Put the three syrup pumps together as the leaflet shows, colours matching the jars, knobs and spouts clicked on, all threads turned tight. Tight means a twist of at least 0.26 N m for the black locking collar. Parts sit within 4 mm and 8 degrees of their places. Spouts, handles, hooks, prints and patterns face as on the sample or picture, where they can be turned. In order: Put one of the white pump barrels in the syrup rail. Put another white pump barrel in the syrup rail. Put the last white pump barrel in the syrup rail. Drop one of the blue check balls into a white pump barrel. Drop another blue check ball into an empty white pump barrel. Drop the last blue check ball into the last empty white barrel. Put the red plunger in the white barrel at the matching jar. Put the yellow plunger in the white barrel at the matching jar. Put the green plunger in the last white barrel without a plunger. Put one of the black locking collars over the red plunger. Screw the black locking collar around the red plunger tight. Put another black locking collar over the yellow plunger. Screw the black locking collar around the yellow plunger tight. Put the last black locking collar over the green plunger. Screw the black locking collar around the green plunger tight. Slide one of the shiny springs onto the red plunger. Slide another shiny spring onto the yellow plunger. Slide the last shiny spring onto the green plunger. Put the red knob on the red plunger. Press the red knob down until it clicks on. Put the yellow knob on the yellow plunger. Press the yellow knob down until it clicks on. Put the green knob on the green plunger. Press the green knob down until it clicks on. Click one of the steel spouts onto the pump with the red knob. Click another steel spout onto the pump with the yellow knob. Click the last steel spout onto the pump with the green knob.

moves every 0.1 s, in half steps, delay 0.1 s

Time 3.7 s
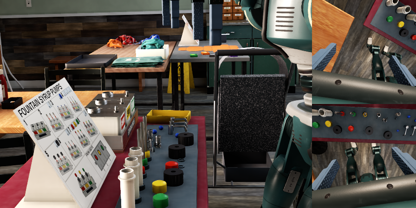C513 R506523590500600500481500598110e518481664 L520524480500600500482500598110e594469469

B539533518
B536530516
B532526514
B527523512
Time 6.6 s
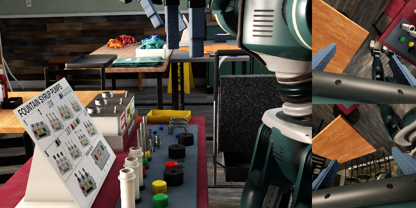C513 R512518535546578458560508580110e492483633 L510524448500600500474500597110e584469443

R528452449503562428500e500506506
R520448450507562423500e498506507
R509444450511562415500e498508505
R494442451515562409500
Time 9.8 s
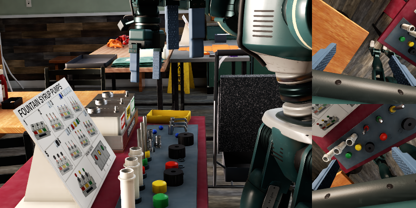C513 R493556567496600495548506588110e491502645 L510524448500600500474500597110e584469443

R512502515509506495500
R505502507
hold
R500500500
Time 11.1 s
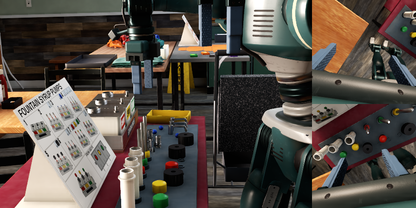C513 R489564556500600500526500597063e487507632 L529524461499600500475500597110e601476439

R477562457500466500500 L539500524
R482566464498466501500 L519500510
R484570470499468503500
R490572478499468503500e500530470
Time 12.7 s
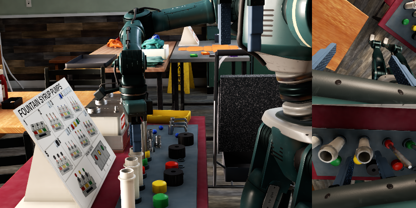C513 R484597546500600501483499598039e487524619 L534524464500600501475499597110e604479438

R500506500500500500461
hold
hold
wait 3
R498484501
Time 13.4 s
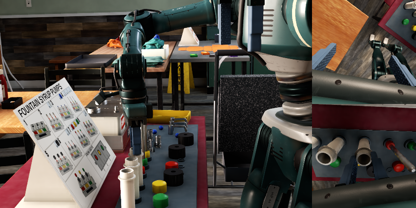C513 R484598546500600501483499598029e487524619 L534524464500600501475499597110e604479438

R498466505500502500500
R491446522500508500500e496464529
R484434542500514500500
R477432564500518500500
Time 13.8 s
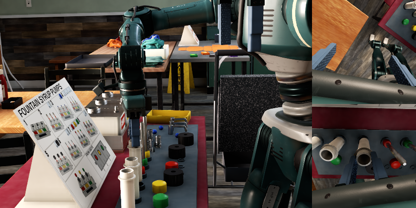C513 R482589549500600500487499599029e486518625 L534524464500600501475499597110e604479438

R472436579500520500500
R467442587500520500500
R466448592500520500500
R467454594502520499500e528474579 Le500500500
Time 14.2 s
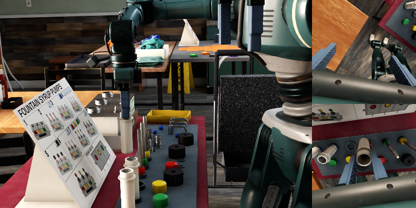C513 R476575567499600500502500600029e490512643 L534524464500600501475499597110e604479438

R465458594502520499500e532472573
R463462595500520500500
R464464597500520500500
R465466599502520499500
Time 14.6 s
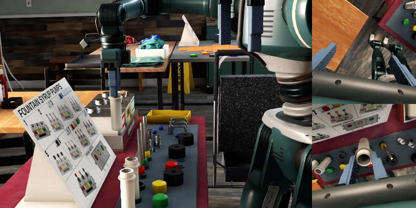C513 R468566588500600500517500599029e497507659 L534524464500600501475499597110e604479438

R465470599502520499500
R462474598500520500500
R463478600500520500500
R461482602502520499500e535490536
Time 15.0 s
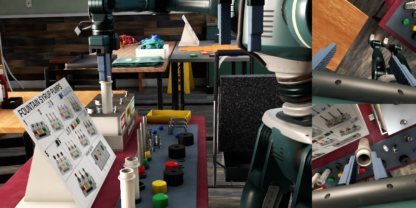C513 R459559609500600500532500595029e506507671 L534524464500600501475499597110e604479438

R461486602502518499500
R463490600501518502500 L500500500
R466498596501518502500
R472504574500516500500
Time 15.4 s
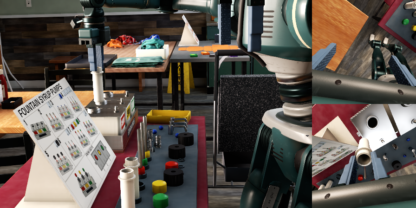C513 R450557631500600500545500589029e512507676 L534524464500600501475499597110e604479438

R482508548502510499500
R491506521
R498502505
hold
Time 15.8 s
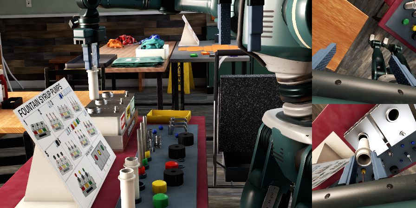C513 R447558640501600501551499586029e512507677 L534524464500600501475499597110e604479438

hold
R499516498
R497532497499502503500
R497538497
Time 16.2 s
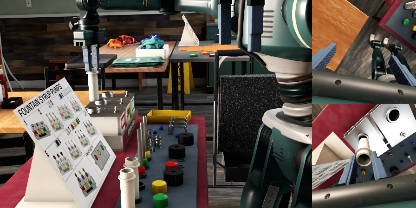C513 R446561640500600501551500586029e512508677 L534524464500600501475499597110e604479438

R499534498
R500530500
R500524500
R500514500
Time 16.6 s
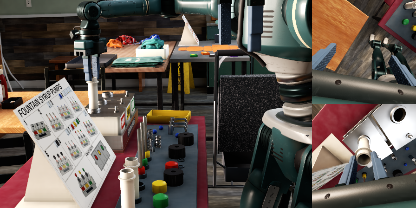C513 R446568640499600500551500586029e512510677 L534524464500600501475500597110e604479438

hold
hold
hold
R500502500500492500500
R498504501500486500500
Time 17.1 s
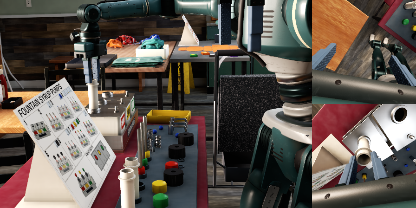C513 R446569640499600500549500587029e512511677 L534524464500600501475499597110e604479438

R498508501500478500500
R500516500500468500500e501498497
R502540499500464500500e497502499
R500562500500466500500
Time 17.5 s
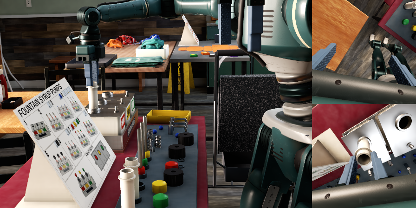C513 R446574640499600500530500596029e512511677 L534524464500600500475500597110e604479438

R500570500500468500500
R500562500500472500500
R500544500500482500500
R500526500500492500500
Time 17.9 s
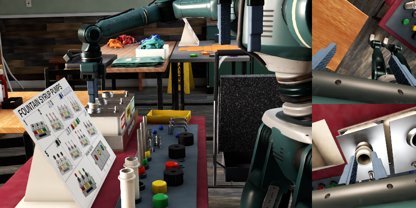C513 R446587640500600500510500600029e511515675 L534524464500600501475499597110e604479438

R500510500
hold
hold
R500500500500500500512
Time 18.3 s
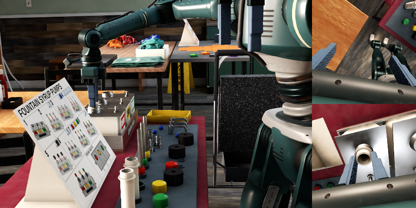C513 R446588640500600500509500600029e510515675 L534524464500600501475499597110e604479438

hold
hold
hold
R500490500
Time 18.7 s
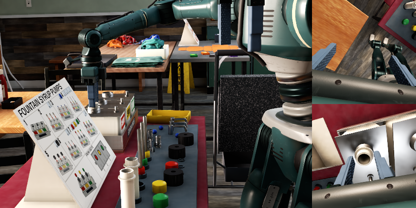C513 R446588640500600500509500600041e510515675 L534524464500600501475499597110e604479438

R501474497
R506464476500498500504
R517460442500496500500
R524468416500494500500
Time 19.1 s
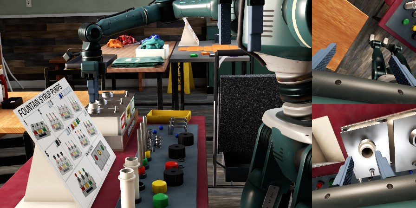C513 R448581634500600500507500600045e510514675 L534524464500600500475500597110e604479438

R528482404500494500500e477492479
R530494397500494500500e469494469
R530502397500492500500e464498462
R530506399499492498500e462504455
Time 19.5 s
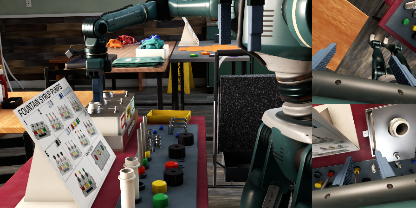C513 R455579612499600500502500600045e504513669 L534524464500600500475500597110e604479438

R530506399499494498500e463504454
R530508399500494500500e463506448
R528510400500494500500e463508441
R528512398498494501500e463506435 Le498504501
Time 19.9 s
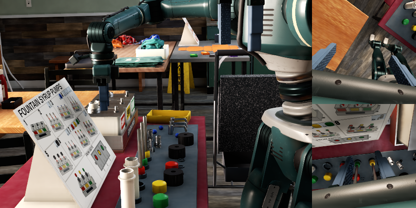C513 R462581590500600501497499600045e495514656 L534524464500600500475500597110e604478438

R528514400498494501500e465508430
R530512399499494498500e468506427
R528512400499494498500
R528512400500494500500
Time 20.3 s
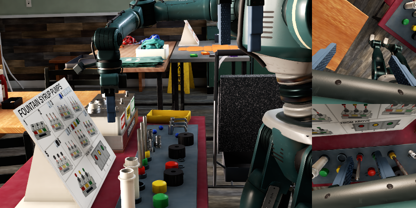C513 R469584568500600500493500600045e488516639 L534524464500600501475499597110e604480438

R528512400498492501500
R530514399498492501500
R530514399500494500500
R529514401500494500500e500510404
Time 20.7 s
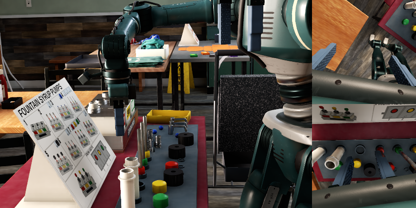C513 R476587545500600500487500599045e486519619 L534524464500600500475500597110e604479438

R527514402498494501500e507506410
R525516418498494501500
R517514442
R509508467
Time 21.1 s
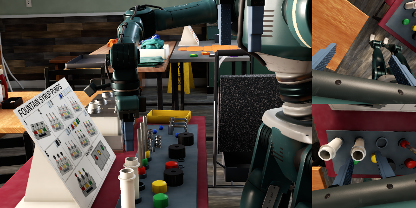C513 R481590528500600500484500599045e488521602 L534524464500600501475500597110e604479438

hold
hold
hold
R500500500500498500500
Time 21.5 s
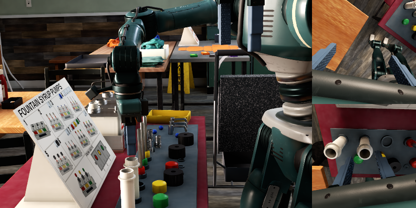C513 R482590526500600500484500599045e488522600 L534524464500600501475500597110e604479438

R500502500
R500514500
R501526502500498500500
R501532502
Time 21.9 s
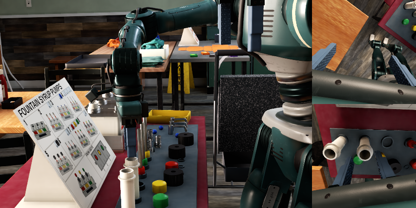C513 R482593526500600500482500598045e489523600 L534524464500600501475499597110e604479438

R501530502500498500460
R501518502500500500460
R500506500500502500460
hold
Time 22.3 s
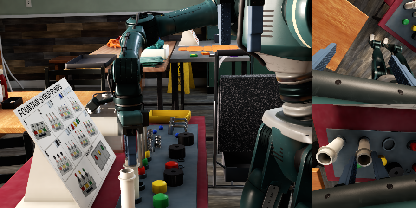C513 R482597527500600500482500598029e489526600 L534524464500600501475499597110e604479438

R500500500
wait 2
R500486500
R498468505
R493452528500498500500
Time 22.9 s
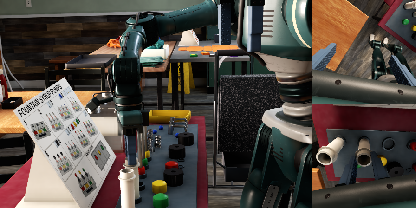C513 R482595527500600500482500598029e489524601 L534524464500600501475499597110e604479438

R488444554500496500500e484462555
R483446575500496500500e486460576
R481452591e491466591
R479458598502496499500
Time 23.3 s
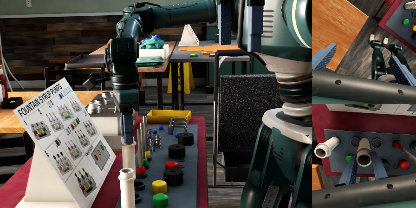C513 R479584540499600500480500598029e486516617 L534524464500600501475499597110e604479438

R479460598
R479462598500496500500
R480464600500496500500
R478466600502496499500e526480586
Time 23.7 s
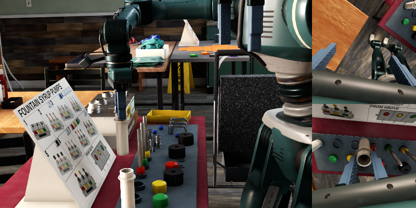C513 R474575562499600500477500597029e488512638 L534524464500600501475499597110e604479438

R478466600502496499500e529480583
R477468598e535482581 Le500494500
R478470600500496500500e538488573
R479470602e545490573
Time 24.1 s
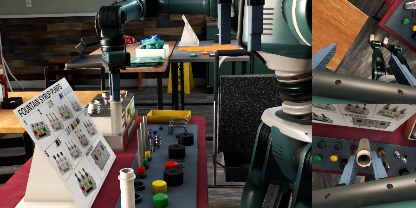C513 R468568584499600500475500597029e496508657 L534524464500600501475499597110e604479438

R478470600502496499500e544492565
R478472600502496499500e546490560
R476474601500496500500
R477476603
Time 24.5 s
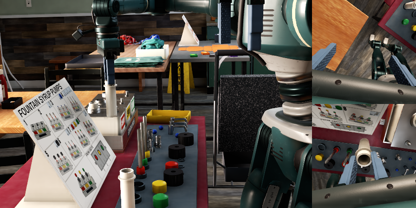C513 R463562606500600500471500596029e506507671 L534524464500600501475499597110e604479438

R477474603502496499500
R479478602502496499500
R479480602500496500500
R477482605
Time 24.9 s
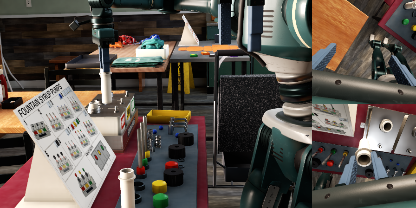C513 R458556628500600500469500595029e515507679 L534524464500600501475499597110e604479438

R477486605503496501500
R477490605503496501500
R477494603500496500500e517496511
R477504603500496500500e512498508
